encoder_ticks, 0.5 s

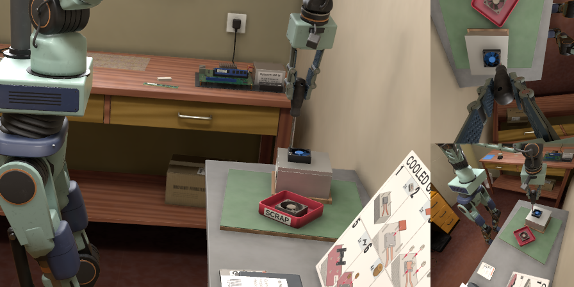R joints 46 53 56 73 -28 75 -91, 598 -94 276, -2 25 -97, -99 -11 -1, 30. Torso joints 432. Base. Camera 226 -1705 708, 11 94 -34, 99 -8 8
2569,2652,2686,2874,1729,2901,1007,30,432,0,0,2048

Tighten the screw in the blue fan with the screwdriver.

2554,2462,2539,3101,1833,2611,1693,0,432,0,0,2048
